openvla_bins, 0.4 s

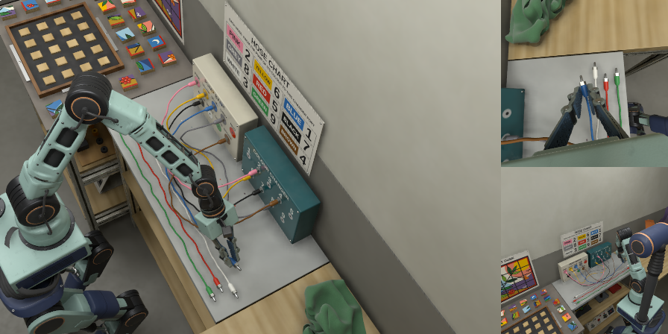R -55 254 1590, 23 77 59, -74 53 -41, 14. Base. Camera 1543, 6 -56 -83

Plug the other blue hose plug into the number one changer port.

120 62 90 131 91 73 1 128 128 128
